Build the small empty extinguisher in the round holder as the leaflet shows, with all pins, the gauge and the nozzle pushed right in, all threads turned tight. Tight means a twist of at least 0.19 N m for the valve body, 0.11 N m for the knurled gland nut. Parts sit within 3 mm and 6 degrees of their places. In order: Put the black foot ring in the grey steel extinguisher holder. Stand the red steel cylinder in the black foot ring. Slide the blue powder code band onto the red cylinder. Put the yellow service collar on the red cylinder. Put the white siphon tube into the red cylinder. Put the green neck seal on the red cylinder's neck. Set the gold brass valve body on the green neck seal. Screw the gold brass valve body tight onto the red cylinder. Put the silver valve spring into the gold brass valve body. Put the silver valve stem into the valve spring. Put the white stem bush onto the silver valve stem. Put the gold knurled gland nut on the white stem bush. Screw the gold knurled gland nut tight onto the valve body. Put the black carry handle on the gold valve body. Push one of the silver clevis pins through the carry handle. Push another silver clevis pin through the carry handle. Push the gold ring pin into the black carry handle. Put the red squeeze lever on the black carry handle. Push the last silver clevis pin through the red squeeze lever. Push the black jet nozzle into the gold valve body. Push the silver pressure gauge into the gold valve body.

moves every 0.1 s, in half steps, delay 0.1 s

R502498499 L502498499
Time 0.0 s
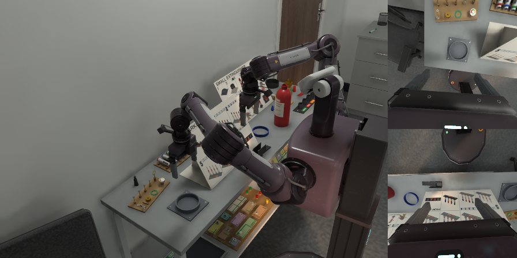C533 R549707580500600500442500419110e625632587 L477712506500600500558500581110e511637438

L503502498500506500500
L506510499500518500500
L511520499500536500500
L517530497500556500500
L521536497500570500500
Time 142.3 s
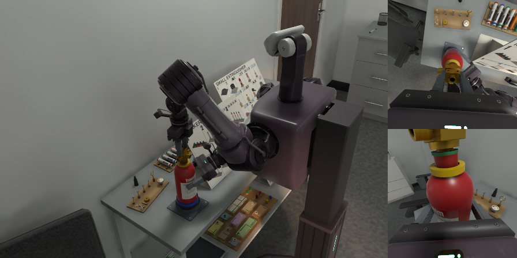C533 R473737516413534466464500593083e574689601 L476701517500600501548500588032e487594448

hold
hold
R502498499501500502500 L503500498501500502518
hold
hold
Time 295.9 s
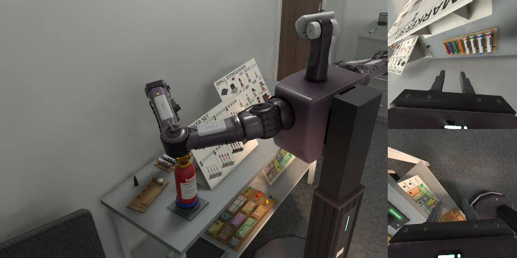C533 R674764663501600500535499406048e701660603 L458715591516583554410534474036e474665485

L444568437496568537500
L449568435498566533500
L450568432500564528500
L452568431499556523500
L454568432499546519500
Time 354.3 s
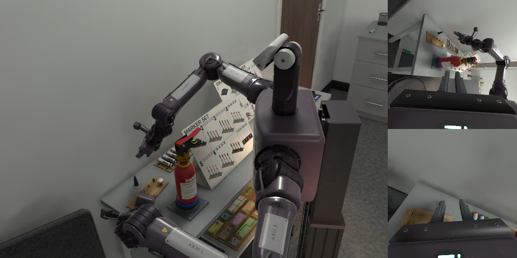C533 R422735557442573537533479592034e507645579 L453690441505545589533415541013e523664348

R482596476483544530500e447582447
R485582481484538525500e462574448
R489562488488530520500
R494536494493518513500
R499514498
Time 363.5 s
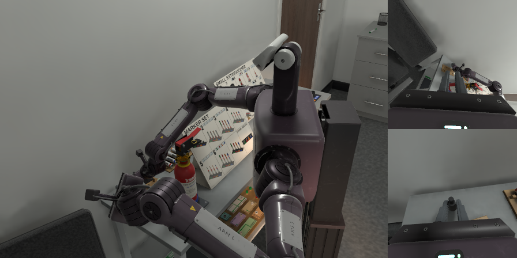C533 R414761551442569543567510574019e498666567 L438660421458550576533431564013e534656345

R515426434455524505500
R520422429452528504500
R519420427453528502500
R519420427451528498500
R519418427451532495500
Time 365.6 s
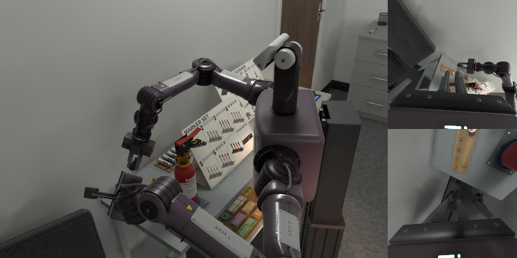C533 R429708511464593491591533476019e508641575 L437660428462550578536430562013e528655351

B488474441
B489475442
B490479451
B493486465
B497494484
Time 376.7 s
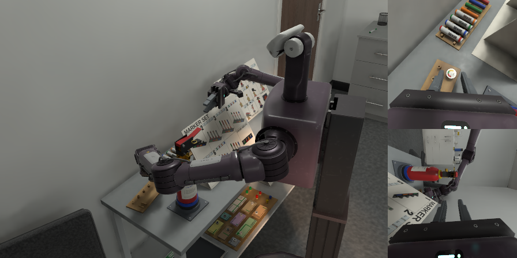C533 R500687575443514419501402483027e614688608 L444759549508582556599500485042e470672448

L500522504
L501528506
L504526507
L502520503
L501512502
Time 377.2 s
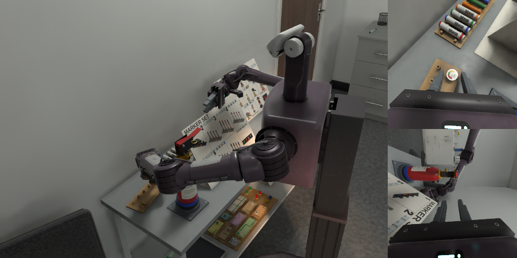C533 R500687575443514419501402483027e614688608 L444765551508582556599500485042e472675452

L502506499
hold
L501500497
hold
hold
L502498499500500500460
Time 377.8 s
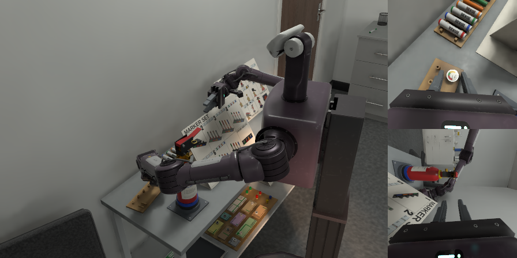C533 R500687575443514419501402483027e614688608 L444767552508582556599500485042e472676452

L502498499500500500460
L501496497500500500460
hold
hold
L502500496500500500472
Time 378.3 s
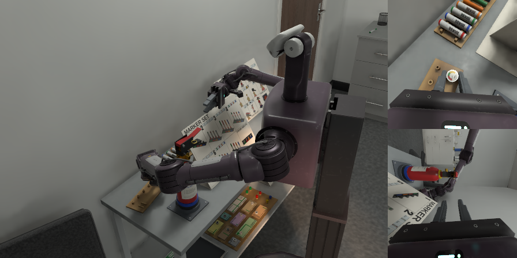C533 R500687575443514419501402483027e614688608 L444767552508582556599500485027e472676453

L501498497
L501492497
L501482497
L502468496
L502460496e494476494
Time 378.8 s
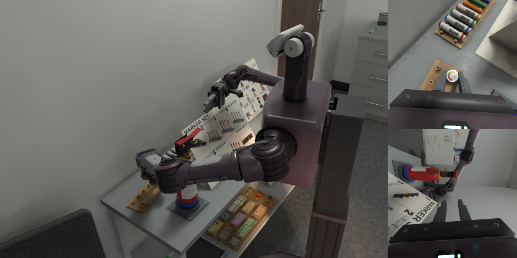C533 R500687575443514419501401483027e614688608 L444764552508582556599500485027e472675452

L502458499e495474496
L502460499e496480498
L503458498e498480492
L507448496e495476491
L511426496e494466485
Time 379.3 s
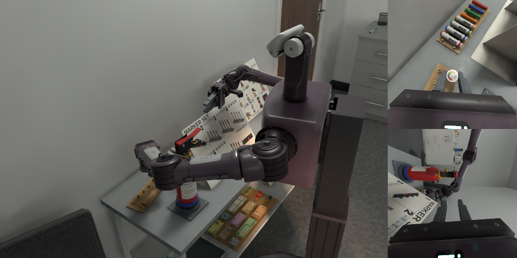C533 R500687575443514419501401483027e614688608 L444751552508582556599500485027e470667448

L515408494e495454480
L518396495503502501500
L518390495
L517390490505502502500
L517390490509504504500
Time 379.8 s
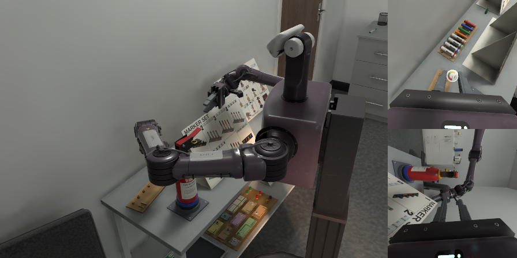C533 R500687575443514419501401483027e614688608 L449723551508581558599502484027e469655440

L518390487512506505500e504460466
L519390485515506506500e505464456
L520390479519506510500e509472447
L520392475524508514500
L521394468529508516500
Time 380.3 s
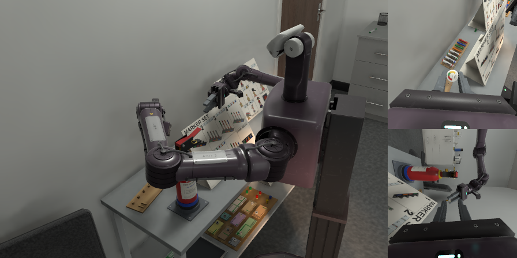C533 R500687575443514419501401483027e614688608 L454693547504571570597514480027e471647425

L522398458535508517500
L523406448542508522500
L526420437548506528500
L528444424552504531500
L531466416553500532500
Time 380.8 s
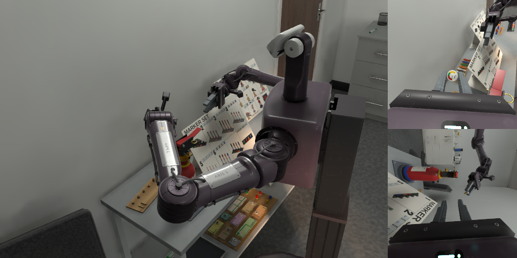C533 R500687575443514419501402483027e614688608 L460671534496543590590541485027e480651402

L533490412549498534500
L537514410543496535500
L538534412536494535500
R502500499 L540546416529492532500
L542558424524490530500
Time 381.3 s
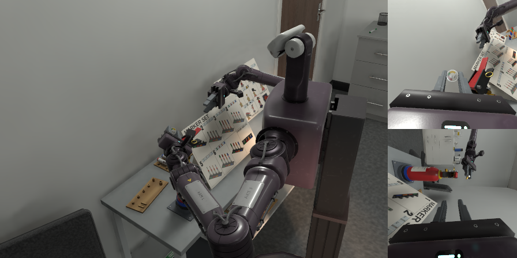C533 R500687574443514419501402483027e614688608 L471675508484500599569572511027e515656372

L546566431518490529500e546488481
L549574440512490530500e523496492
L551578453509488532500
L550580479504488532500
L543578508500486532500
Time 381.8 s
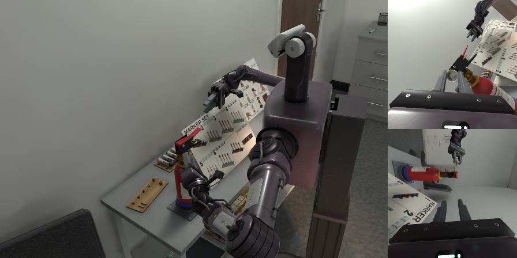C533 R500687574443514419501402483027e614688608 L484694494476484596543587526027e518656371

L527564540499488531500
L513544559496490525500
L504524555495492516500
L499510539499494510500
L500502521
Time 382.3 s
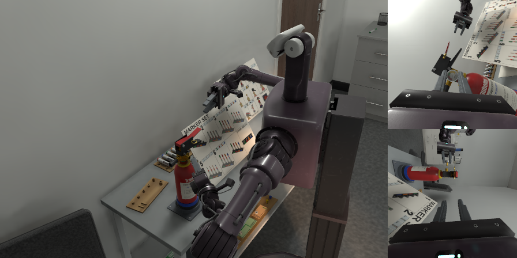C533 R499687575443514419501402483027e614688608 L487704506471481594523594526027e501670381

L501500506
L502500499498500501500
hold
hold
L499498503
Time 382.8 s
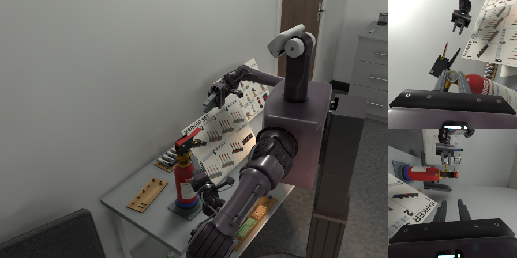C533 R500687574443514419501402483027e614688608 L487705508471481594521594526027e499673384

L498498504
L498496504
L498496505503498501500
L498498505
L498500504
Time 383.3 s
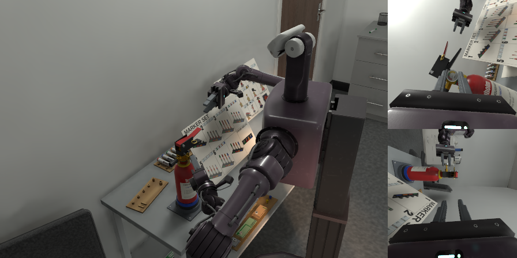C533 R500687575443514419501402483027e614688608 L486704510470480593521594527027e497674385

L497498502
L497498502
L497498502
hold
L500500500
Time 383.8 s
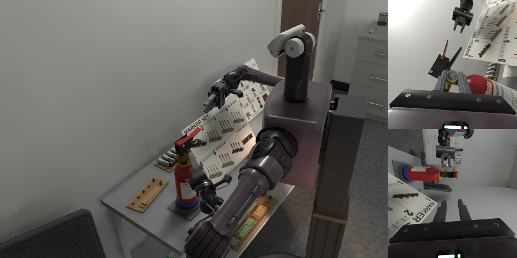C533 R500687574443514419501402483027e614688608 L485704511470480593521594527027e497674386

hold
hold
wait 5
L501500502
L498500504
L494500506
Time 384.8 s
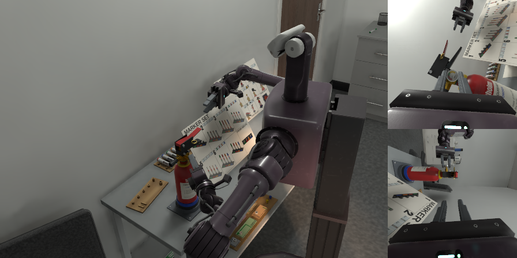C533 R500687574443514419501402483027e614688608 L484704511470479593520594527027e496675386

L492500507
L494500506
L495500503
hold
hold
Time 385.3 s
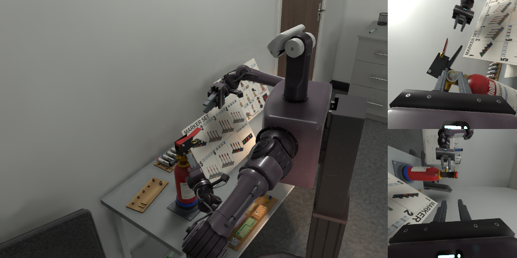C533 R500687574443514419501402483027e614688608 L482704513470479593521594527027e495675387

hold
L502500499499500498510
hold
hold
hold
hold
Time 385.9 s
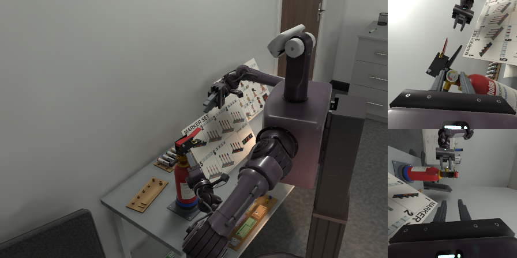C533 R500687575443514419501402483027e614688608 L482704513470480593521594527037e496675387

hold
L502498495
L503500489
L507502480
L512506468
L515508457
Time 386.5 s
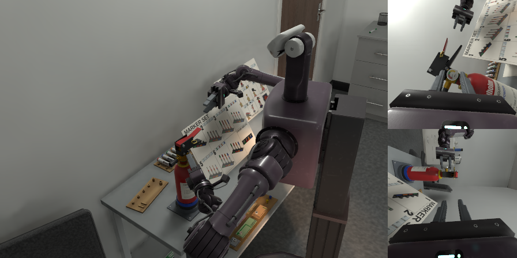C533 R500687575443514419501402483027e614688608 L483705511470480593521594527037e497674386

L516508447
L518512442
L519512436
L518510442
L514508455
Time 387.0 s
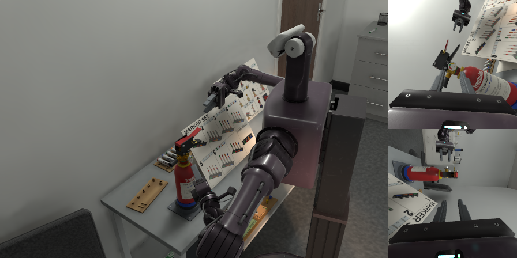C533 R500687574443514419501402483027e614688608 L488708495470480593521594527037e507666377

L511506471
L506502485
L502500495
hold
hold
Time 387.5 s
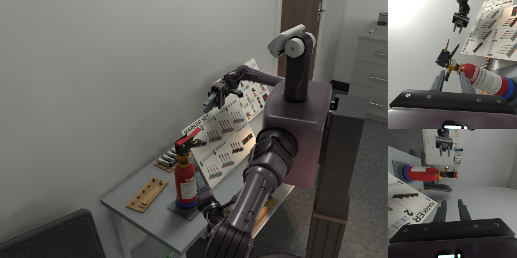C533 R500687574443514419501402483027e614688608 L490709489470480593521594527037e509665375

hold
hold
hold
hold
hold
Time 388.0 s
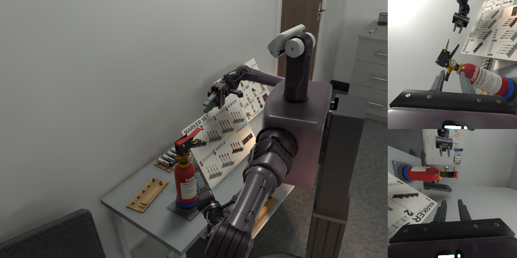C533 R500687574443514419501402483027e614688608 L490709489470480593521594527037e509665375

hold
hold
hold
hold
hold
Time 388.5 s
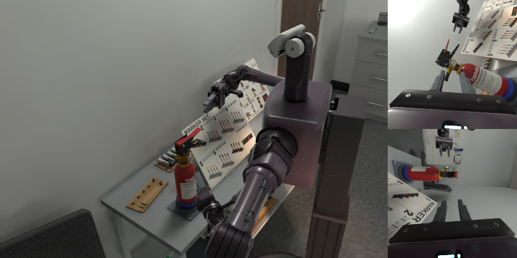C533 R500687574443514419501402483027e614688608 L490709489470480593521594527037e509665375

done
